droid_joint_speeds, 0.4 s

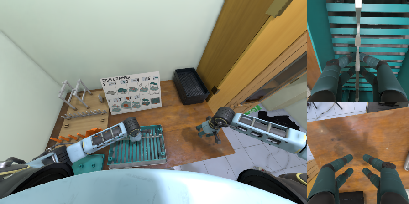R joints 32 74 -68 121 -121 68 134, 334 -300 130, 0 0 -100, -9 100 0, 22, tips 19 -19 131, 19 19 131, -19 19 131, -19 -19 131. L joints 14 33 -60 110 28 -88 67, 307 114 62, 0 1 -100, -99 -13 -1, 0, tips 19 6 130, 19 -7 130, -19 -8 130, -19 6 130. Torso joints 786. Base. Camera 124 1 755, 57 2 -82, 3 -100 0

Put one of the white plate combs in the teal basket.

[0.00, 0.00, 0.00, 0.00, 0.00, 0.00, 0.00, 0.80, 0.000, 0.000, 0.000, 0.000, 0.000, 0.000, 0.000, 0.000, 0.000, 0.000, 0.000, 0.000, -0.02, -0.03, -0.02, -0.12, -0.03, 0.10, -0.03, 1.00, 0.000, 0.000, 0.000, 0.000, 0.000, 0.000, 0.000, 0.000, 0.000, 0.000, 0.000, 0.000, 0.000, 0.000, 0.000, 0.000]
